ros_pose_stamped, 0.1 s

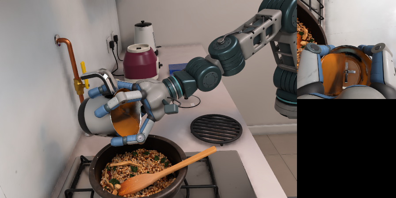R 809 273 218, 91 34 -25, 42 -68 60, 116, tips 0 -55 155, 55 0 156, 0 80 158, -81 0 158. Camera 664 766 520, 8 -89 -45, -100 -4 -8
pose: {position: {x: 0.8089, y: 0.2726, z: 0.2184}, orientation: {x: 0.689, y: 0.388, z: 0.605, w: 0.091}}
gripper: {position: 0.1163}
thumb: {thumb_x: 0.0000, thumb_y: -0.0553, thumb_z: 0.1551}
index: {index_x: 0.0552, index_y: 0.0000, index_z: 0.1558}
middle: {middle_x: 0.0000, middle_y: 0.0800, middle_z: 0.1581}
ring: {ring_x: -0.0812, ring_y: 0.0000, ring_z: 0.1577}

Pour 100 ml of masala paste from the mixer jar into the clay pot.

pose: {position: {x: 0.8057, y: 0.2737, z: 0.2190}, orientation: {x: 0.670, y: 0.394, z: 0.619, w: 0.113}}
gripper: {position: 0.1018}
thumb: {thumb_x: 0.0000, thumb_y: -0.0211, thumb_z: 0.1465}
index: {index_x: 0.0051, index_y: 0.0000, index_z: 0.1382}
middle: {middle_x: 0.0000, middle_y: 0.0183, middle_z: 0.1495}
ring: {ring_x: -0.0194, ring_y: 0.0000, ring_z: 0.1504}
